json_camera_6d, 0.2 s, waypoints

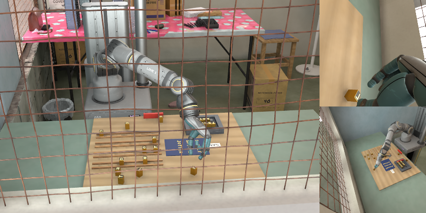R 112 148 1192, -25 96 12, 75 27 -60, 13, tips 13 21 104, 13 58 105, 5 36 62. Base. Camera 743, -1 -89 -45
{"arm": {"position": [0.112, 0.148, 1.192], "rotation": [0.606, 0.061, 0.793, 0.755, 0.269, -0.598], "gripper": 0.013, "thumb": [0.013, 0.021, 0.104], "index": [0.013, 0.058, 0.105], "middle": [0.005, 0.036, 0.062]}, "base": [0.000, 0.000, 0.000]}

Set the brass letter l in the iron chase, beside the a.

{"arm": {"position": [0.107, 0.175, 1.182], "rotation": [0.546, 0.081, 0.834, 0.794, 0.266, -0.546], "gripper": 0.013, "thumb": [0.013, 0.021, 0.104], "index": [0.013, 0.058, 0.105], "middle": [0.005, 0.036, 0.062]}, "base": [0.000, 0.000, 0.000]}
